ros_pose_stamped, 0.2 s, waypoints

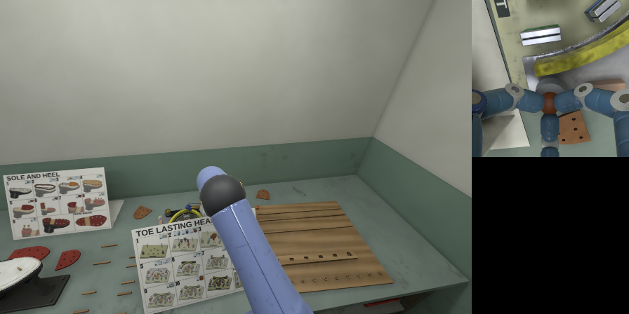R 580 154 80, -1 1 -100, 82 -57 -1, 12, tips 0 -15 132, 12 6 132, -12 6 131. Base. Camera 28 137 807, 82 -14 -56, -16 -99 0
pose: {position: {x: 0.5801, y: 0.1541, z: 0.0798}, orientation: {x: -0.886, y: -0.464, z: 0.001, w: 0.005}}
gripper: {position: 0.0122}
thumb: {thumb_x: 0.0000, thumb_y: -0.0152, thumb_z: 0.1317}
index: {index_x: 0.0121, index_y: 0.0058, index_z: 0.1318}
middle: {middle_x: -0.0120, middle_y: 0.0064, middle_z: 0.1314}
base: {forward: 0.0000, left: 0.0000, turn_left: 0.000}

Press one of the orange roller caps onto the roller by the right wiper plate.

pose: {position: {x: 0.5800, y: 0.1533, z: 0.0755}, orientation: {x: -0.886, y: -0.464, z: 0.001, w: 0.005}}
gripper: {position: 0.0000}
thumb: {thumb_x: 0.0000, thumb_y: -0.0032, thumb_z: 0.1237}
index: {index_x: -0.0019, index_y: -0.0012, index_z: 0.1208}
middle: {middle_x: 0.0020, middle_y: -0.0036, middle_z: 0.1194}
